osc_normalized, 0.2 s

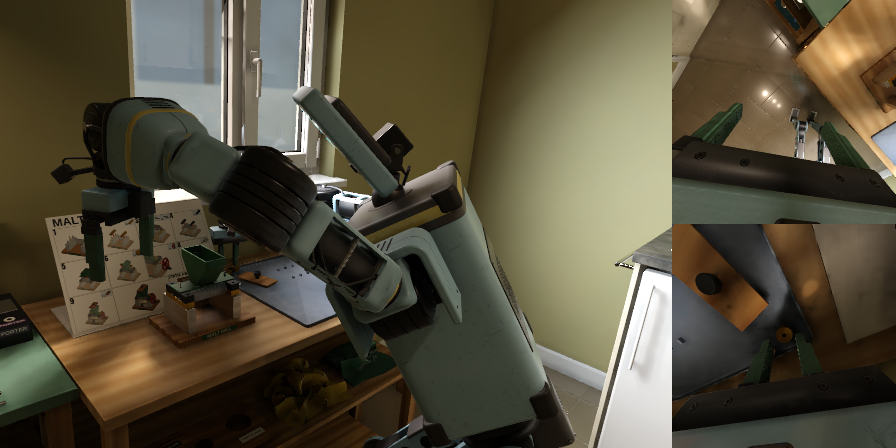R 675 -390 48, 0 0 -100, 71 70 0, 33. L 506 351 338, 0 0 -100, 0 -100 0, 110. Base. Camera 32 978 627, 20 -94 -28, -97 -23 7

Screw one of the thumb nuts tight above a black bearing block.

[-0.009, 0.010, -0.089, 0.000, 0.000, 0.000, 0.41, 0.000, 0.000, 0.000, 0.000, 0.000, 0.000, -1.00, 0.000, 0.000, 0.000]
